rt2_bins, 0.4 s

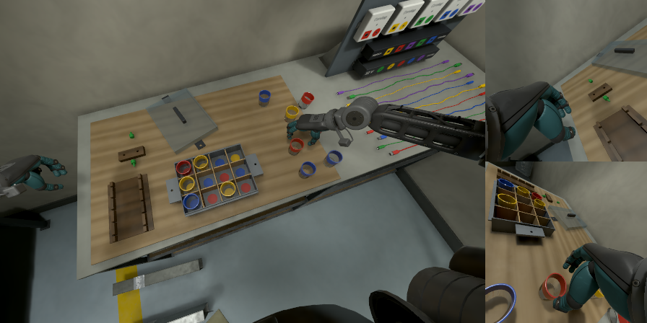R 478 -344 103, 1 0 -100, 72 69 0, 61, tips 15 9 124, 24 85 125, 6 85 125, -10 40 66. L 546 420 200, 0 0 -100, -100 1 0, 27, tips 15 -26 124, 23 -68 125, 6 -68 125, -10 -40 66. Base. Camera 216 -20 697, 38 -14 -91, -34 -94 0

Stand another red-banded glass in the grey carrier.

0 126 131 111 128 128 130 116 128 133 128 128 125 128 128 125 128 128 128 128 128 128 128 128 128 128 182 128 128 128 128 128 128 128 128 128 128 128 128 128 128 128
